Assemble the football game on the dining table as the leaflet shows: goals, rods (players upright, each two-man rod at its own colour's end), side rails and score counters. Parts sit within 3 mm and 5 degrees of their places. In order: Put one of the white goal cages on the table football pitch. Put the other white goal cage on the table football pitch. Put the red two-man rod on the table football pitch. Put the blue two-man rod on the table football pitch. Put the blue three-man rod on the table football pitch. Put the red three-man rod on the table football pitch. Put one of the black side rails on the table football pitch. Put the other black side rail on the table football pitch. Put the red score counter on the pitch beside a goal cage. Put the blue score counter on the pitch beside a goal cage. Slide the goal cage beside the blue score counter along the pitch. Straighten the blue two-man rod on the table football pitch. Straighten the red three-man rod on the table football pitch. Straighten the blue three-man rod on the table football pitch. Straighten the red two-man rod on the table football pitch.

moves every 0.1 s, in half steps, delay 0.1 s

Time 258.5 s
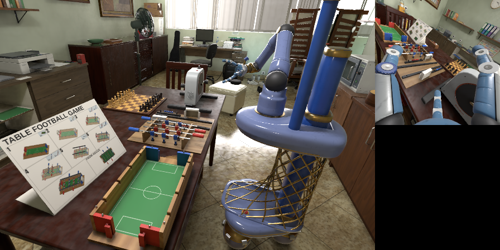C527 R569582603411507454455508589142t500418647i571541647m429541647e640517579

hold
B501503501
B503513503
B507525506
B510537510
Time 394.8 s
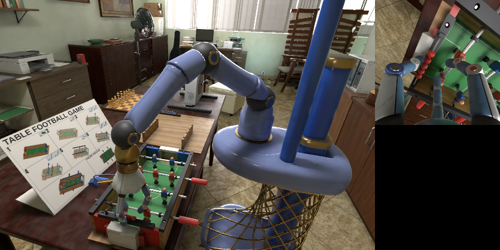C527 R461633362498600490523510597048t500459649i523514647m476514647e513530418

Rt500524494 B500490500
Rt500528493 B500491500
Rt500530492 B500492499
Rt500533490 B500494499
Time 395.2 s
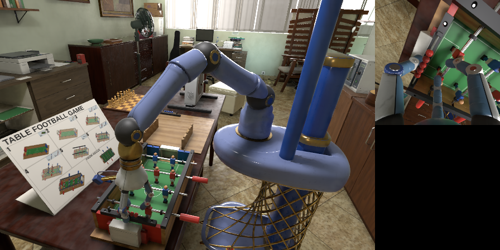C527 R462633366498599490523510597046t500461649i523514647m476514647e515530421

Rt500526490 B500495500
Rt500518492 B500497500
B500498500
Rt500513494
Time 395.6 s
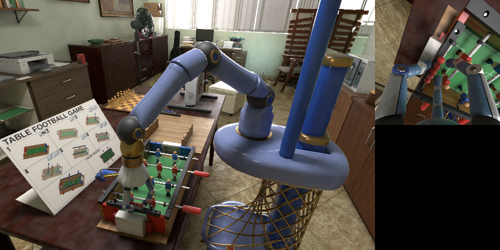C527 R463634368498600491523510597035t500478645i523514647m476514647e515530424

B500498500
Rt500512495 B500497500
Rt500512495 B500495500
Rt500512495 B500494500
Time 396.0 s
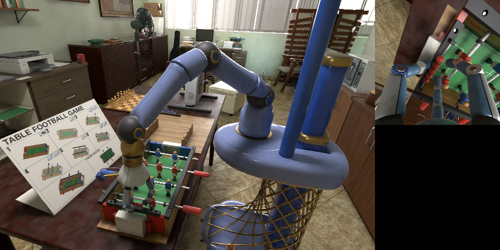C527 R463633369498600491523510597037t500475646i523514647m476514647e515530425

B500492500
B500491500
B500490500
Rt500520493 B500490500
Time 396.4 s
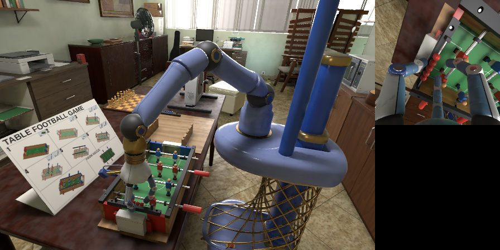C527 R464633372497599490523510597042t500468648i523514647m476514647e516530429

Rt500522493 B500490500
Rt500524492 B500489499
Rt500525491 B500489499
Rt500527491 B500490500
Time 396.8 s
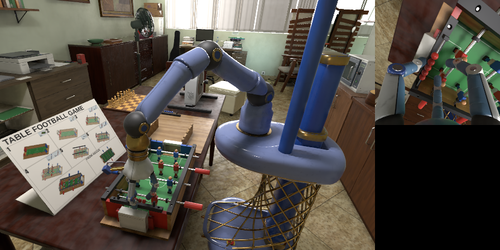C527 R465633376497599490523510597043t500466648i523514647m476514647e517530432

Rt500527490 B500492500
Rt500527490 B500493500
Rt500527489 B500494500
B500495500
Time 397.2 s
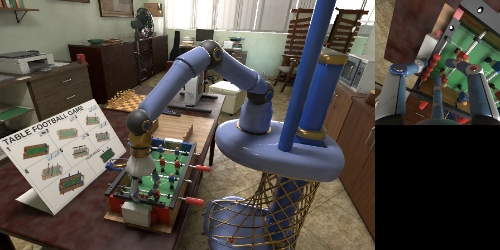C527 R466633379497599490523510597040t500470648i523514647m476514647e518530435

Rt500526489 B500497500
Rt500525489 B500498500
Rt500524489 B500492500
B500482500
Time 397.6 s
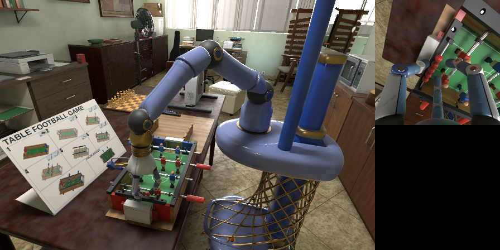C527 R466633381498599490523510597038t500474647i523514647m476514647e519530437

B500477500
Rt500523489 B500481500
Rt500519490
Rt500514492
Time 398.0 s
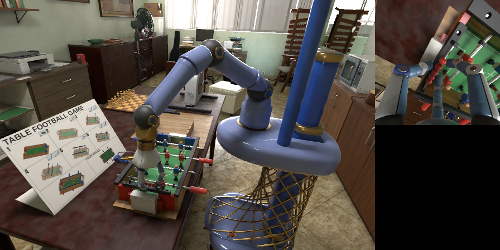C527 R469634390498600491523510597032t500483643i523514647m476514647e521530445

Rt500511494
Rt500508496
Rt500506497
Rt500505498
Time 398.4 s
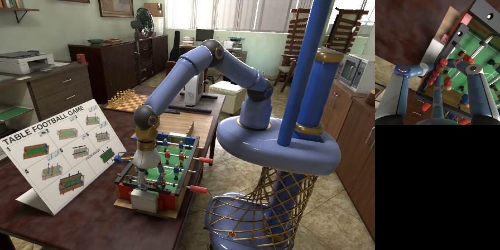C527 R469634390498600491523509597032t500483643i523514647m476514647e521530445

Rt500503498
Rt500502499
Rt500501499
Rt500501500
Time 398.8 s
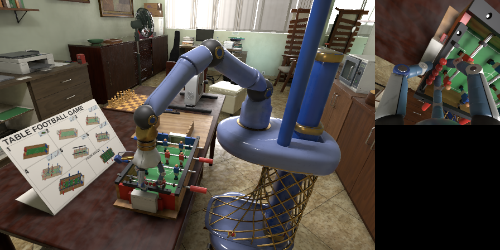C527 R469634390498600491523509597034t500480644i523514647m476514647e521530445

R500500500t500499500
Rt500499501
R500494500t500499501i499499500m501499500
R501470502t500498501
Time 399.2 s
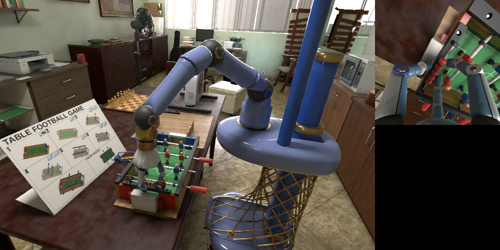C527 R469634390498600491523509597035t500479645i523514647m476514647e521530445

R502446508t500496501
R503432537502500504500t500496501
R502434569503500505500
R503458602504500507500
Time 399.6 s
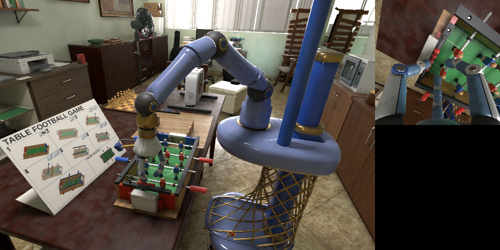C527 R469621397495600492523509597036t500475646i523513647m477513647e526519450

R501486621505502509500
R503498629505502511500
R503500629505502511500
R503500629505502509500e526464559
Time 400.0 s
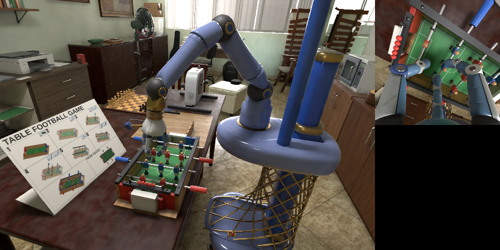C527 R469619420488599494523508597036t500474646i523513647m477513647e531510460

R502500627505500509500e525468557
R503500629505500511500e526472552
R505500628505502511500
R502500627505502509500
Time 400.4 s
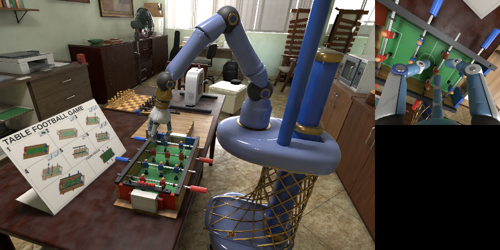C527 R470619451480598497523508597036t500474646i523513647m477513647e538502474

R501500625505502509500
R502500627505502506500
R503500629505502504500
R502500627
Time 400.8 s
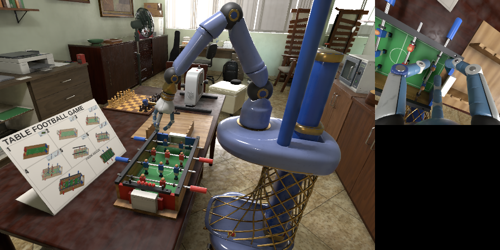C527 R470619475475597500524506597036t500474646i523513647m477513647e542500482

R503500629
R500498628504500498500e505508567
R500500628503502496500
R500500628502502495500
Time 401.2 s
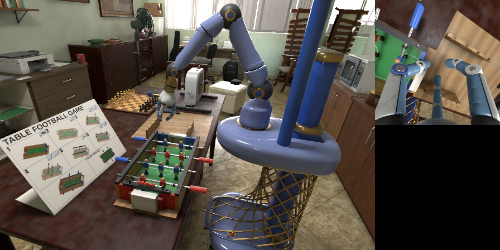C527 R470619502475597501524505597036t500474646i523513647m477513647e543500495

R502500627501502493500
R500500628500500491500
R500498628499500489500
R500498628501502488500
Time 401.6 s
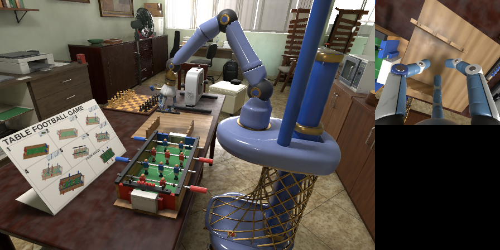C527 R471619533482598501525504597036t500474646i523513647m477513647e542506512

R500500626501502488500
R500500628501502488500e485548564
R501500630501502488500
R500500628499502489500
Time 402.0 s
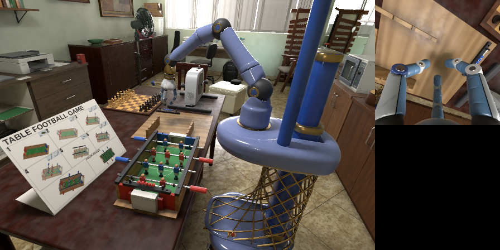C527 R471619557490599500526502596036t500474646i523513647m477513647e540513522

R499504624500500491500
R500520619502500490500
R499540604502500490500
R498566571
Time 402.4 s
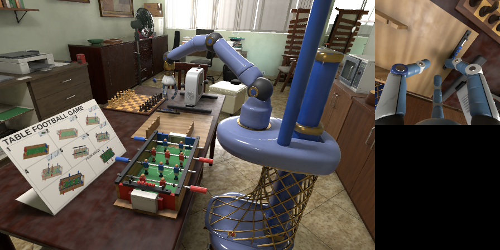C527 R471623585499600499527501596036t500474646i523513647m477513647e533535537

R498580539
R499574516
R499558503502502499500
R497536499
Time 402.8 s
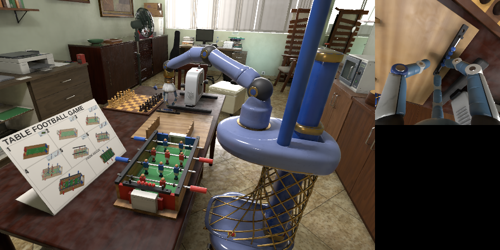C527 R472637590500600499527501596036t500474646i523513647m477513647e530545541

R497518499
R500508500
hold
R500502500
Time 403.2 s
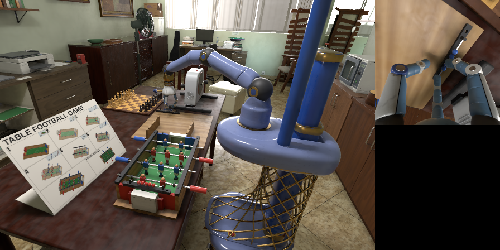C527 R471641590500600500527500596036t500474646i523513647m477513647e529548541

hold
hold
hold
B500498500
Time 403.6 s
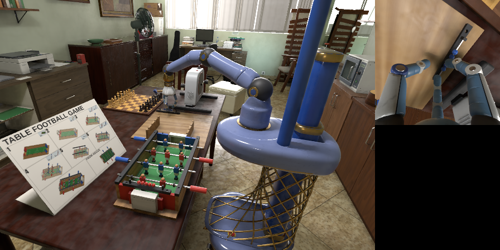C527 R471641590500600500527500596036t500474646i523513647m477513647e529548541

B500491500
B501478500
R501500502 B502468500
B502467500
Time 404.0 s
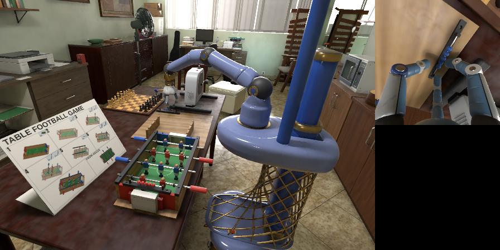C527 R473641598500600500527500596036t500474646i523513647m477513647e531548549

B501474500
B500486500
hold
hold
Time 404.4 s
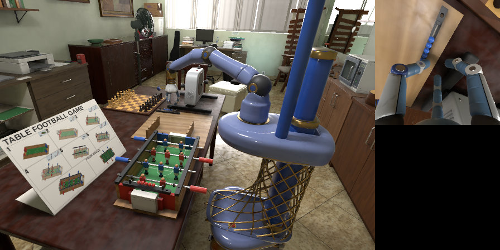C527 R475641605500600500527500596036t500474646i523513647m477513647e533548556

hold
hold
hold
R484490490500494500500
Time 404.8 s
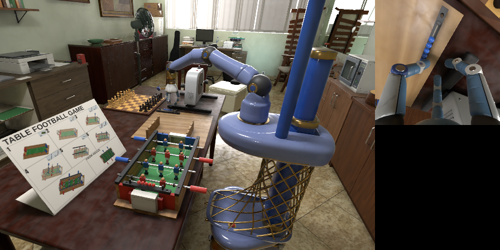C527 R475641605500600500527500596036t500474646i523513647m477513647e533548556

R468484481500488500500
R460490475500486500500
R465502480501488502500
R478508487
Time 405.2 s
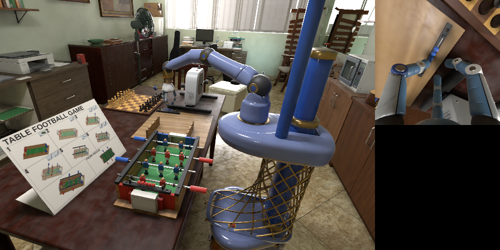C527 R468639600500600500519500598036t500474646i523513647m477513647e529551553

R490508494500498500500
R497506499
R500504500
hold
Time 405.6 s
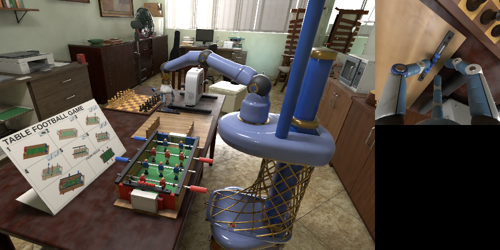C527 R466641600500600500518500598036t500474646i523513647m477513647e528552553

R500500500
hold
R500500500
R502502499
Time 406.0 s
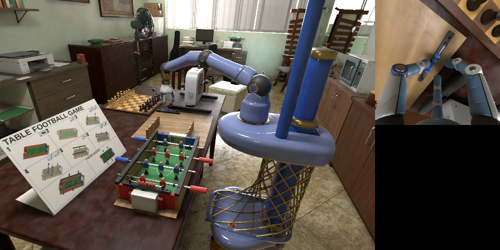C527 R466641600500600500518500598036t500474646i523513647m477513647e528552553

R512514494499504498500
R520530490499508498500
R517542494499508498500
R508546498
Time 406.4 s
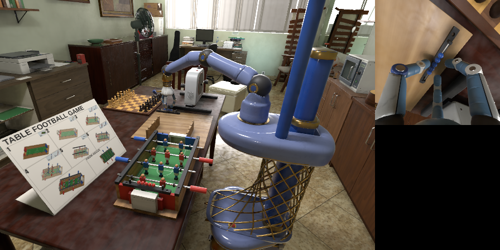C527 R469645598501600499521500598036t500474646i523513647m477513647e529551553

R500536500
R500522500
R500510500
hold
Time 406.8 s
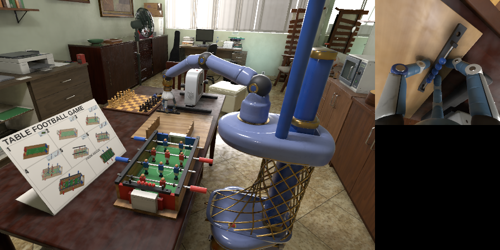C527 R469652598501600499522501597036t500474646i522513647m477513647e528556553

hold
hold
Rt500505500i495497500m505497500
R502500499t500510500i490495500m510494500
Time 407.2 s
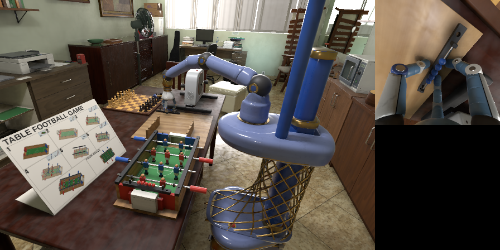C527 R469652598501600499522500597035t500475646i522513647m477513647e528556553

Rt500511500i490494500m511494500
Rt500504498i494497497m506496497
Rt500509495i489493493m512493492
Rt500515492i483489488m517489488
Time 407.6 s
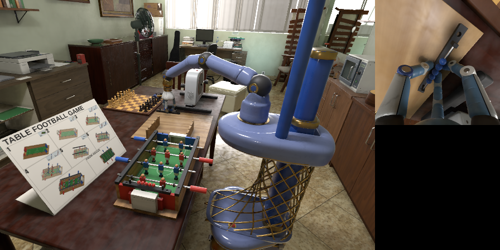C527 R470652598501600499522500597015t500482646i512508645m488508645e528555553

R500484500t500517492i485489490m515489490
R500460500t500516492i487490491m513490491
R500430500
R500400500
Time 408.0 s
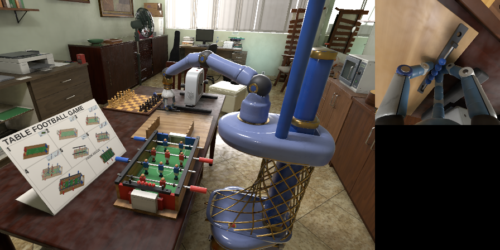C527 R469645598501600500522500597008t500483646i506508642m494508642e529550553

R501386488
R501390468
R503418436
R503458402e518420457
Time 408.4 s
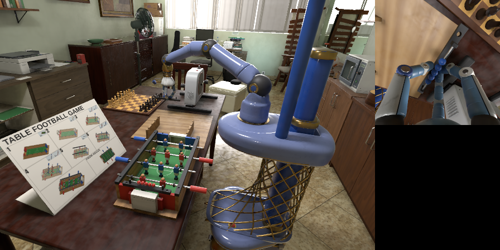C527 R469625594500600500522500597008t500483646i506508642m494508642e531538549

R503488379
R504498372497500499500
R504500372
R504500372
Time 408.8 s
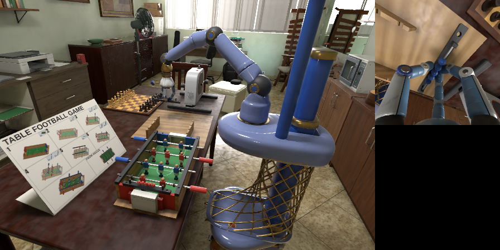C527 R470622569501600499522500597008t500483646i506508642m494508642e535522538

R504500372497500499500
R504498372
R503500375496500502500
R502500373e504474455
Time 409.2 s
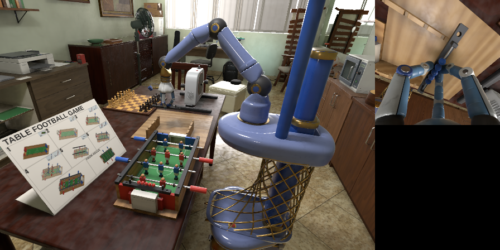C527 R471622542500600499522501597008t500483646i506508642m494508642e536513526

R504498372
R503498375497500499500
R503500375
R503500375
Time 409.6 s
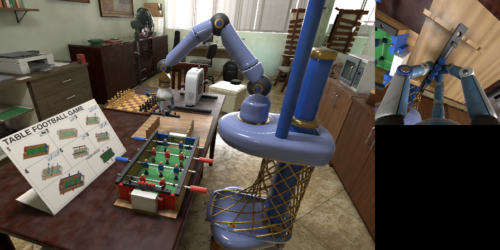C527 R472622515500600498523503597008t500483646i506508642m494508642e536508515

R504500372498500501500
R504500372
R505500374
R505498374497500499500e492504454
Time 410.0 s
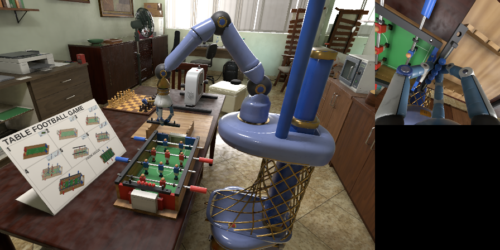C527 R473622488499600497523503597008t500483646i506508642m494508642e535506503

R503498375496500500500
R503500375
R502508386
R502524411
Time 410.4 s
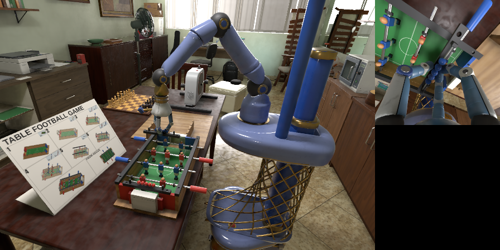C527 R474622461499600496523504597008t500483646i506508642m494508642e533508492

R502532447498500501500
R502530477
R502522495
R500514500
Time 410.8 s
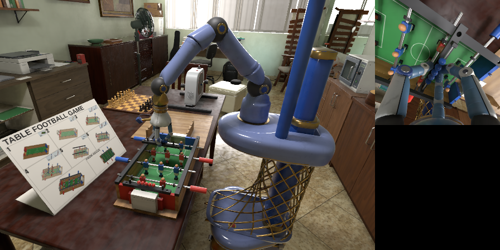C527 R474629451499600495523505597008t500483646i506508642m494508642e529513484

R500508500
hold
hold
hold
